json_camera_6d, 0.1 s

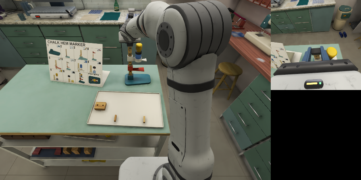R -35 -292 754, -5 -17 98, 100 -3 5, 30. Base. Camera 667, 0 -68 -73
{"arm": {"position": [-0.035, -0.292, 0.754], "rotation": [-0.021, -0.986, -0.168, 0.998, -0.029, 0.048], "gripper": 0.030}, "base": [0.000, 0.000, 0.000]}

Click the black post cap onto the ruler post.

{"arm": {"position": [-0.036, -0.287, 0.764], "rotation": [-0.029, -0.991, -0.133, 0.999, -0.033, 0.030], "gripper": 0.001}, "base": [0.000, 0.000, 0.000]}
